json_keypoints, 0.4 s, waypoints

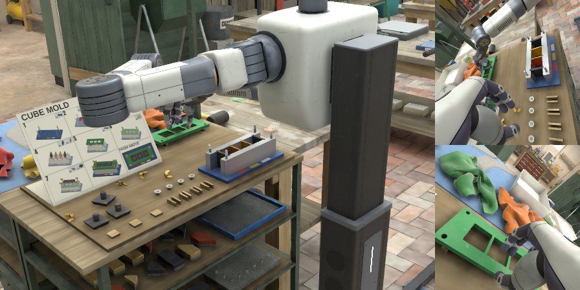R 733 -93 73, 14 0 -99, 99 4 14, 34, tips 15 23 124, 24 71 125, 6 72 125, -10 40 66, -21 39 60. L 386 212 263, 0 0 -100, -53 85 0, 24, tips 15 -27 125, 23 -66 126, 7 -67 125, -10 -40 66, -21 -39 60. Base. Camera -837 1092 861, 69 -59 -41, -67 -75 -4
{"right": {"points": [716.3, -93.3, 192.2, 706.4, -93.8, 69.7, 759.4, -91.8, 77.1], "thumb": [14.8, 22.7, 124.1], "index": [23.8, 71.0, 125.2], "middle": [6.1, 71.6, 125.0], "ring": [-9.8, 40.1, 66.3], "little": [-21.5, 39.3, 59.6]}, "left": {"points": [385.6, 211.3, 383.4, 374.1, 230.7, 263.5, 397.5, 192.9, 263.3], "thumb": [15.2, -27.1, 124.7], "index": [23.5, -66.4, 125.5], "middle": [6.8, -66.9, 125.4], "ring": [-9.8, -40.3, 65.6], "little": [-21.3, -39.3, 59.6]}, "base": [0.0, 0.0, 0.000]}

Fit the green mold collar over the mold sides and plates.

{"right": {"points": [717.6, -93.0, 155.6, 707.5, -93.4, 33.1, 760.6, -91.9, 40.4], "thumb": [14.5, 22.5, 124.1], "index": [23.8, 70.2, 125.1], "middle": [6.1, 70.8, 125.0], "ring": [-10.3, 40.1, 66.1], "little": [-21.0, 39.6, 59.7]}, "left": {"points": [385.3, 211.0, 383.7, 373.6, 230.3, 263.7, 397.2, 192.3, 263.6], "thumb": [15.1, -26.9, 124.7], "index": [23.4, -67.1, 125.4], "middle": [6.7, -67.2, 125.5], "ring": [-9.8, -40.3, 65.8], "little": [-21.0, -39.2, 59.0]}, "base": [0.0, 0.2, 0.000]}
